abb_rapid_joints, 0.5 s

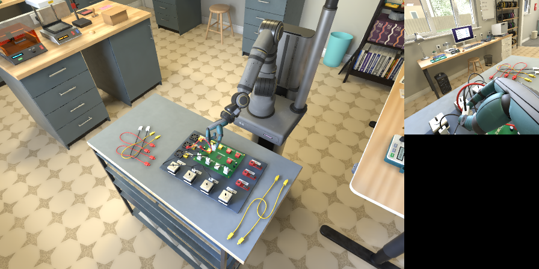R joints -24 -8 -20 140 48 -17 28, 498 13 1002, 67 46 -59, 53 -85 -7, 6, tips 13 27 104, 14 53 105, 6 38 52. Torso joints 510. Base. Camera 1006 405 1758, -51 -45 -73, -62 78 -5
MoveAbsJ [-23.8,-8.1,-20.3,140.2,47.9,-17.2,27.7], vmax, fine, tool0;
g_MoveTo 5.7;
Set_thumb [13.0,26.9,104.3];
Set_index [13.6,52.7,105.4];
Set_middle [5.6,37.8,52.4];
Set_torso [510.2];
Set_base [0.0,0.0,0.0];

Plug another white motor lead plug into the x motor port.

MoveAbsJ [-38.4,17.2,-9.7,113.0,101.6,-49.0,2.2], vmax, fine, tool0;
g_MoveTo 0.0;
Set_thumb [13.8,39.2,100.4];
Set_index [15.4,38.6,100.7];
Set_middle [5.6,37.8,52.3];
